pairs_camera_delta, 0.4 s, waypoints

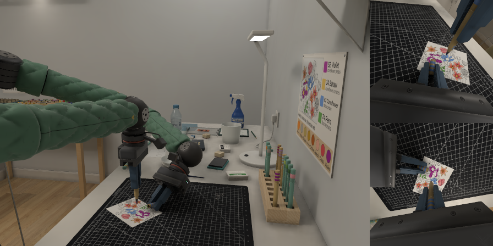R -144 176 848, 0 97 24, -17 23 -96, 12. L -93 249 878, -53 68 -50, -77 -14 62, 14. Base. Camera 457, 0 -97 -22

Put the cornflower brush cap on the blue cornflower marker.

R: position x=+0 y=-30 z=-6 rotation rx=+15.6 ry=+0.7 rz=-2.7 grip=-12 | L: position x=+1 y=-35 z=+12 rotation rx=-0.8 ry=-3.8 rz=-0.7 grip=-13 | base forward=+0 left=+0 turn_left=+0.0
